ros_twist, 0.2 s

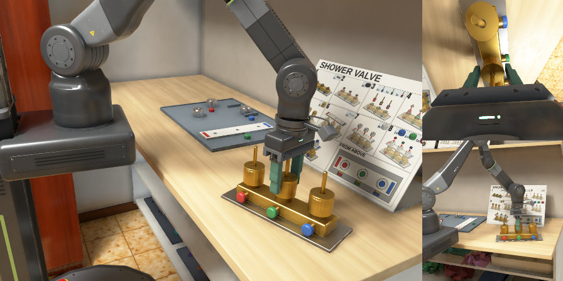R 449 -358 876, 0 0 -100, -93 -36 0, 56. Base. Camera 53 -951 1258, 33 86 -38, 94 -34 2

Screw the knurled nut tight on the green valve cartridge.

twist: {linear: {x: 0.001, y: -0.002, z: 0.001}, angular: {x: -0.01, y: -0.03, z: 1.07}}
gripper: {position: 0.056}
cmd_vel: {linear: {x: 0.000, y: 0.000}, angular: {z: 0.00}}
